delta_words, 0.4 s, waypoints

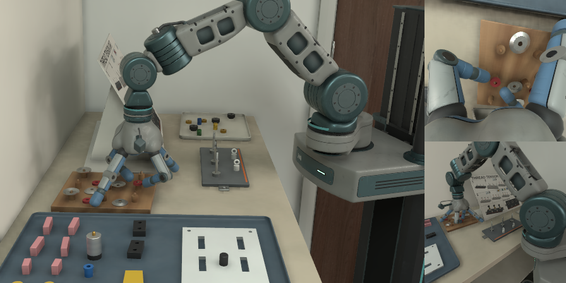R -142 490 1115, 0 100 0, -81 0 58, 31, tips 0 -25 127, 124 0 138, 0 25 128, -124 0 138. Base. Camera 504, 1 32 95, 100 -4 0

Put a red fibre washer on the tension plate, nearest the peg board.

R right 0 close 11t500507500i500500500m500493500r500500500 B500500500
